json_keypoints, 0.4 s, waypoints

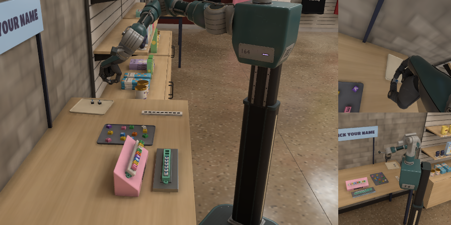R 297 -531 179, 0 0 -100, 13 -99 0, 3, tips 18 33 106, 18 58 108, 6 44 63, -10 42 56, -22 42 51. Base. Camera 1329 456 678, -76 -51 -41, -56 83 2
{"arm": {"points": [296.8, -530.9, 298.9, 295.3, -519.6, 178.9, 298.4, -542.3, 178.9], "thumb": [17.9, 33.4, 106.3], "index": [18.3, 58.1, 108.2], "middle": [6.2, 44.4, 63.3], "ring": [-10.4, 42.1, 56.1], "little": [-21.7, 41.8, 51.0]}, "base": [0.0, 0.0, 0.000]}

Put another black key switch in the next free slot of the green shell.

{"arm": {"points": [352.0, -387.4, 297.5, 348.9, -377.2, 177.6, 354.8, -396.3, 177.5], "thumb": [17.7, 39.4, 103.2], "index": [19.3, 51.4, 104.6], "middle": [6.2, 44.5, 63.3], "ring": [-10.6, 42.3, 55.8], "little": [-21.1, 40.9, 51.7]}}
